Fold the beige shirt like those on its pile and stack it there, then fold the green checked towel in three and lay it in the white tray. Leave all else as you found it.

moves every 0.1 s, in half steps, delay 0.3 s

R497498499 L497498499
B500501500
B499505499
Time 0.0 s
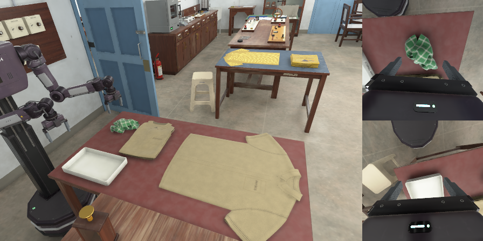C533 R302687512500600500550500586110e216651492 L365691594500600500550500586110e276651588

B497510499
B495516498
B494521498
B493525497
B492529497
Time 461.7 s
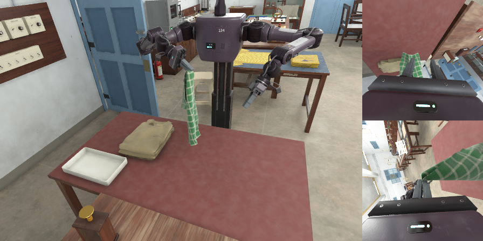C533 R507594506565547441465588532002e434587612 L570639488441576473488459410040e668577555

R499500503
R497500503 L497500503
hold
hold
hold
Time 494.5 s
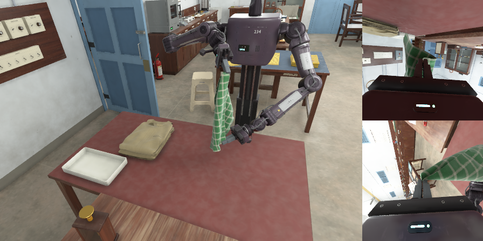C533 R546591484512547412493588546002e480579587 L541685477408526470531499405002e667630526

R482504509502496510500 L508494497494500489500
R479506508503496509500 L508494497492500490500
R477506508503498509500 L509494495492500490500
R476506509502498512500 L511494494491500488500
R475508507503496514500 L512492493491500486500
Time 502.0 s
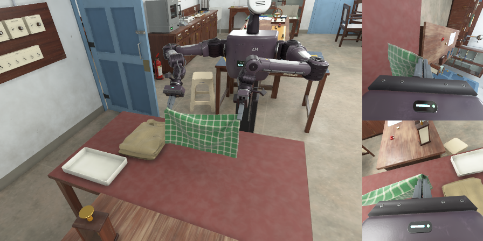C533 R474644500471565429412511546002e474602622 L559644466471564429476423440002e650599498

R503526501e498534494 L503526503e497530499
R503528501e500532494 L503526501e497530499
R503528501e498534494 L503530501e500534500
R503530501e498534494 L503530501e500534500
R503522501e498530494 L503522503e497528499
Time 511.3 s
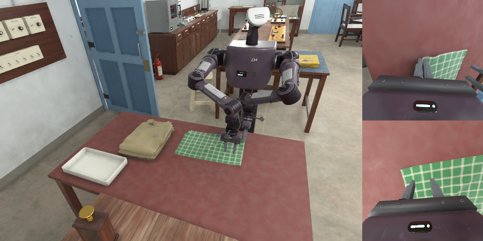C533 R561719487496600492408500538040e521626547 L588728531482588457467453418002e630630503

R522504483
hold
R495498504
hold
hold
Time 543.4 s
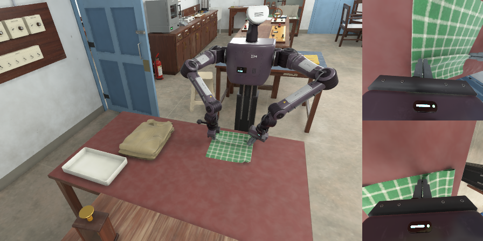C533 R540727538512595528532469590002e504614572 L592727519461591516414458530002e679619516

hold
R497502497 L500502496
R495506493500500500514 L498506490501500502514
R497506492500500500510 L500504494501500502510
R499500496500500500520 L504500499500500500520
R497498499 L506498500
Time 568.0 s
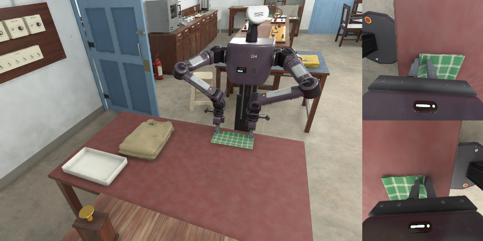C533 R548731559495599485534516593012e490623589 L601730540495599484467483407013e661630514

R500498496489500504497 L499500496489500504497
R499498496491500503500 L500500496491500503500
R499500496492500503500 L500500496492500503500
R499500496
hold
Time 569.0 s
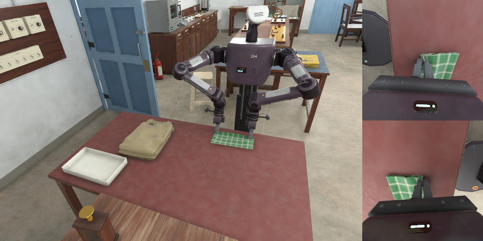C533 R547730557490596474533528590004e490624590 L600730538491596474467472410006e660631515

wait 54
R500496500 L499496498
R499490498 L499490496
R499484496 L500482496500500500490
R499480496 L500478496
R500472494 L498474494
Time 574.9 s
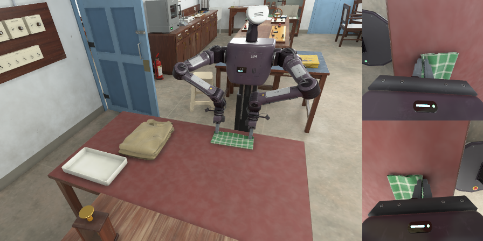C533 R547729557490596474533528590003e490623590 L600729538491596474467472410005e660630514

R497468491 L497468491
R496468489 L496466489
R496470489e497478499 L496470489
R497482492e499484496 L497482492
Re499496498
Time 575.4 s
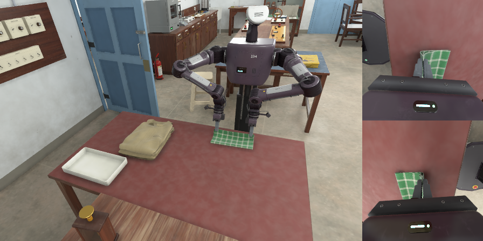C533 R546722554490596474533527590003e489619591 L599722535491596474467472410003e661626514

hold
hold
hold
hold
R497484491498500501500 L497484491498500501500
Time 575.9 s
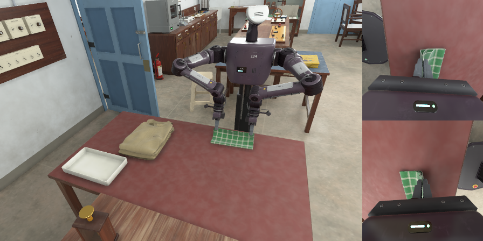C533 R545719553490596475533527590003e489617590 L599719534491596474467472410003e661624513

R492468477496500501500 L490470480496500501500
R490464474494500502500 L488464474495500504500e505470496
R491466476495500504500 L490464474495500504500e500458496
R491464476 L491464476496500501500e496454495
R490464474497500503500 L491464476496502501500e501462497
R488464473495500504500 L490466472494502502500
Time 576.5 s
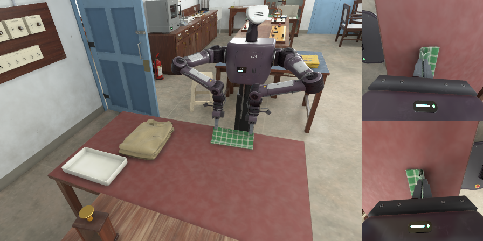C533 R543713548489595472533530590003e488614591 L596713529489595471468469410003e662618513

R490464472492500503500 L490466472492500503500
R490462472492502503500 L489462470491500505500
R490464472492500503500 L489464470492500503500e501466502
R489464470492500503500e503478501 L489464470492500503500e494454502
R487464471492500503500 L490462472492500503500e497466503
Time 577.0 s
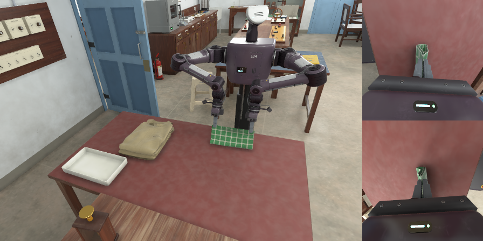C533 R540704540487594467532535588003e488608591 L593704521487593467468464412003e663610513

R491462476492500503500 L490462474492500503500e503476503
R493462481492502503500 L492462477494500502500
R494462483492502503500 L492462479494502502500
R494462483494502502500 L493462481494502502500
R493462481494502502500 L492462479492502503500e498468507
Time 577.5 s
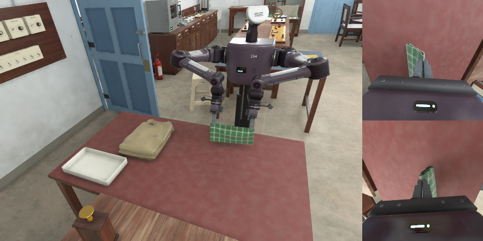C533 R537694533484591461531542585003e488603593 L590694513484591461469458415003e663601513

R493462481494502502500 L492462479492500501500e495456508
R494462483494502502500 L491460482494500500500e496466508
R494462483494500502500 L491462482494502502500e505478507
R494460483492500503500 L492462479494502502500
R494460483492502503500e504472505 L492462479494502502500
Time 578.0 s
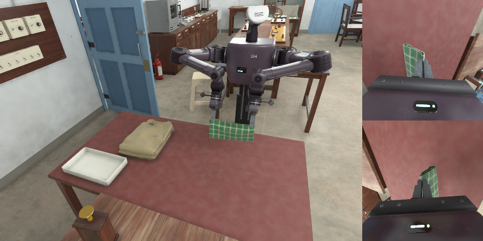C533 R535682527482588456532547582003e488598594 L587682506482588455468452418003e664592515

R494462483494502502500e508462504 L492460479494502502500
R494464483494502502500e507472502 L493464481494500502500
R497478491e503488501 L496478489
R499492498 L499492498
L501498502498500501500
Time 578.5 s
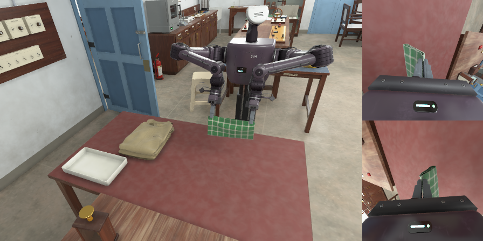C533 R533673522480585452532552579003e489591595 L585673501480585452468448421003e666588517

hold
hold
hold
hold
hold
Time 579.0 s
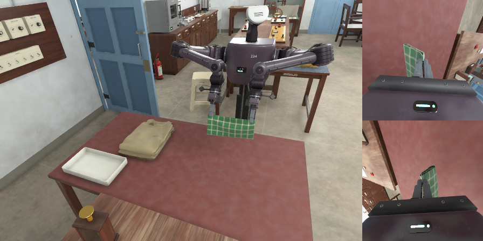C533 R532671521480585451532553578003e489590595 L585671500480585451468447421003e666587517

hold
hold
hold
hold
hold
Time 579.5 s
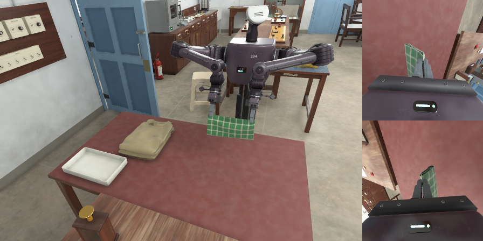C533 R532671521480585451532553578003e489590595 L585671500480585451468447421003e666587517

hold
hold
hold
B500498500
B502493500
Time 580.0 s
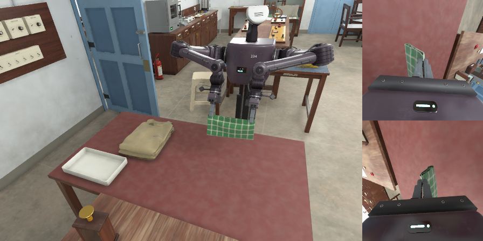C533 R532671521480585451532553578003e489590595 L585671500480585451468447421003e666587517

B503487499
B505481498
L495498504499500498500 B506475498
B507469498
B508464498
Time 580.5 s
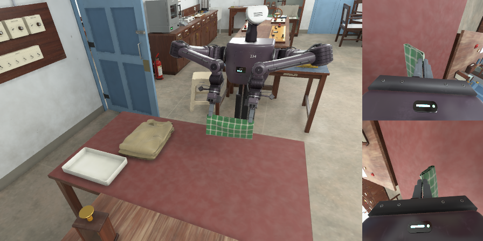C533 R529671521479585451532553578003e484590597 L581671500479585451468447422003e660587518

B510460497
B511456497
B512452497
B512447497
B513444496
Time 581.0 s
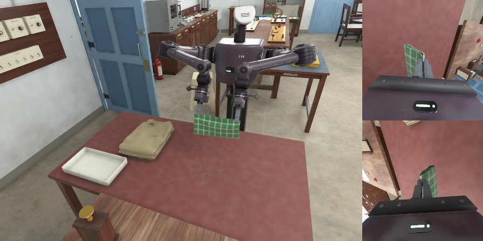C533 R508671525479585451533553578003e463590601 L560671504479585451467447422003e638587521

B514441496
B515439496
B515437496
B515436496
B515435496
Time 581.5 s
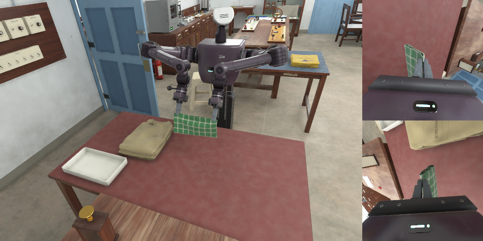C533 R475671532478585452534553578003e430590608 L527671509479585451466447422003e604587525

R501498504 B516435495
B516436495
B515436496
B514437496
B514439496
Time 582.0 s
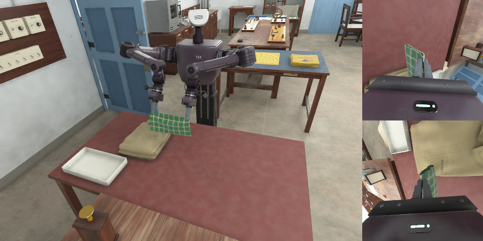C533 R437671540478585452535553577003e393590617 L488671517478585452465447423003e566587531

B514442496
B514444496
B513448496
B511452497
B510456497
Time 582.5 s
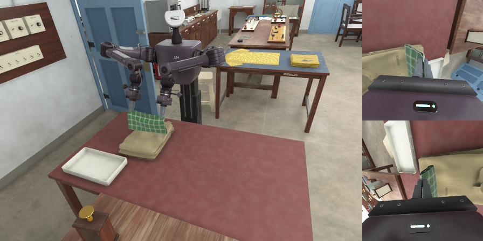C533 R401671548477585452537553576003e359590626 L452671524477585452464447424003e530587537

B510460498
B509465498
B507470498
B506476498
B504482499
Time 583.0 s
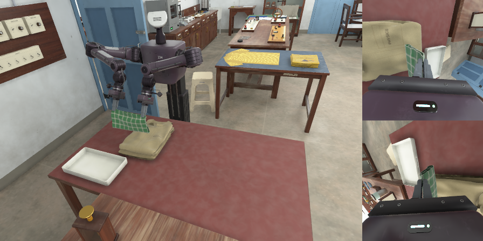C533 R374671555476585452537553576003e335590632 L425671530477585452463447424003e505587542

B503487499
B502493500
hold
hold
hold
